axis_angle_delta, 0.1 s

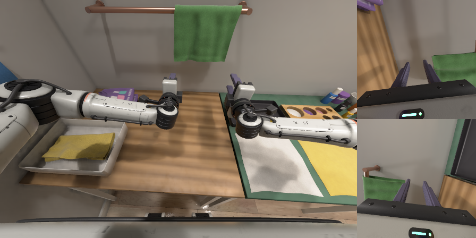R 613 -234 980, 99 -12 -8, -8 1 -100, 44. L 634 26 968, 98 -4 -18, 18 -4 98, 47. Base. Head 0 50. Camera 147 0 1281, 64 0 -77, 0 -100 0

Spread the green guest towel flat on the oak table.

right position: 0.9 1.2 0.8; rotation: -0.12 -0.98 0.16 6.1
left position: 0.5 -0.7 0.9; rotation: -0.29 -0.96 -0.07 7.0
base: 0.0 0.0 0.0
